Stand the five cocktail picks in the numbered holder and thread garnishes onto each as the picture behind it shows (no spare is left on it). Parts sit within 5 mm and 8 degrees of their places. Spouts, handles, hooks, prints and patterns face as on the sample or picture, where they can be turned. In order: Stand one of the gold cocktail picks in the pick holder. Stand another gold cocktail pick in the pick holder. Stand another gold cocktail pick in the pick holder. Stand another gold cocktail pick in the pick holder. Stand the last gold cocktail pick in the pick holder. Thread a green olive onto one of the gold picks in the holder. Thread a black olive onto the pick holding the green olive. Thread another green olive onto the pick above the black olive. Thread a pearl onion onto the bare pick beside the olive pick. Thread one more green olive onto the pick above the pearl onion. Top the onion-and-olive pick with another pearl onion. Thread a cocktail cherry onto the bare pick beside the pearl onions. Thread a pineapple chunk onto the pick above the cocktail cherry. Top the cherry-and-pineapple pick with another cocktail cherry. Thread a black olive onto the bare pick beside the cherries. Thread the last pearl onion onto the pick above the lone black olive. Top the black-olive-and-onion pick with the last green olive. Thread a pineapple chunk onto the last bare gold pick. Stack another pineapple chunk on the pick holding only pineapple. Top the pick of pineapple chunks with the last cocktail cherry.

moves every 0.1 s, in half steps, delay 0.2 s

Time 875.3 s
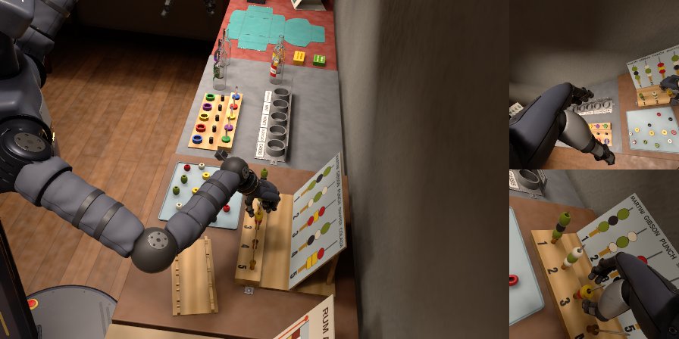C540 R527748511500600500585500552036t515521624i524572625m506572625r490541563l478540556e466702428 L471628559500600500406500467096t515512623i521394624m504394625r487393622l472396602e399614606

R458452542t500501500i500499500
R442496560t501505499i500498500m500497499
R439534563t500499500i500499500m500499500
R445564559
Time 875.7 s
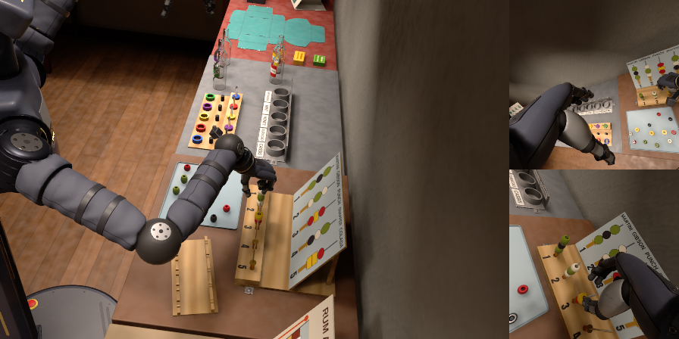C540 R521735517500600500585500552031t515524624i524570625m506570625r490540566l479539559e469696429 L471628559500600500406500467096t515512623i521394624m504394625r487393622l472396602e399614606

R452578550
R458584542
R462582537
R471570529e491532522
